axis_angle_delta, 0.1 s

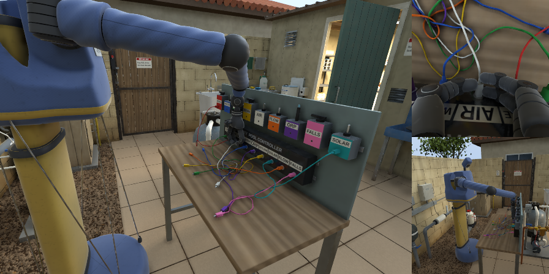R 840 -29 98, 4 1 -100, -14 99 0, 4, tips 0 -16 158, 15 8 159, -15 14 161. Base. Camera 278 -1074 550, 31 89 -33, 94 -33 2

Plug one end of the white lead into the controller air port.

position: 0.1 0.1 0.0; rotation: 0.23 0.95 0.23 0.1; gripper: 3.0; thumb: 0.0 -1.2 0.1; index: 0.0 1.8 0.1; middle: 0.0 1.3 -0.1
base: 0.0 0.0 0.0
